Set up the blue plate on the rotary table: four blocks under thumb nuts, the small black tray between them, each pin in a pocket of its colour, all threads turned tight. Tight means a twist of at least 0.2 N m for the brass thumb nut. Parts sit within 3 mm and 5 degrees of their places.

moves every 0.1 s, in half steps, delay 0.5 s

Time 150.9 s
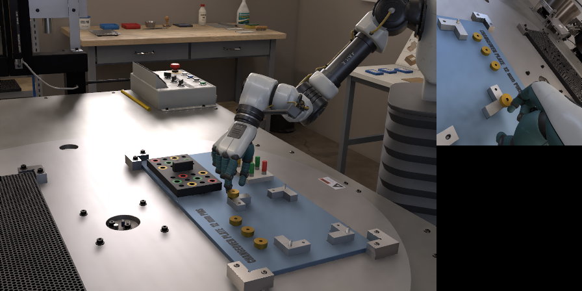C519 R517620535500600500444500417020t515522624i514570625m506543574r490540566l479539559e568596622

R462498496i498509501
R464498494i497510501
R476500493i497505500
Ri499500500
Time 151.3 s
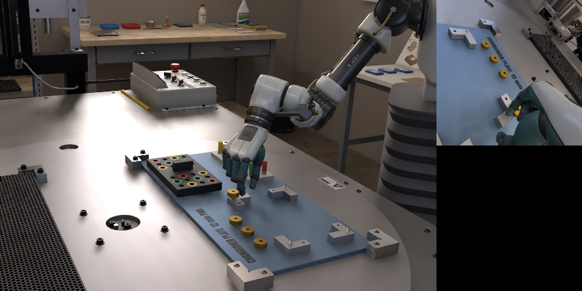C519 R520620527500600500445500417016t515522624i516564624m506543574r490540566l479539559e572596613

R504494498i500497500
Ri501497500
hold
Ri500498500
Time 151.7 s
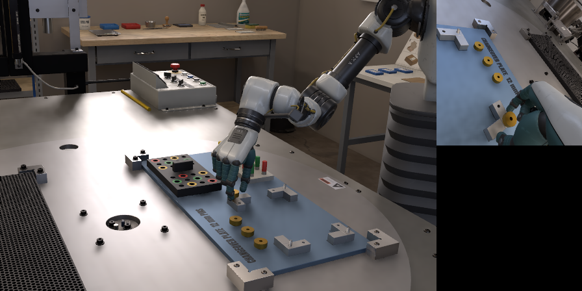C519 R514621525500600500445500417021t515522624i515574626m506544574r490540566l479539559e570594609

hold
R504496506i500499500
R509494514
R509494522
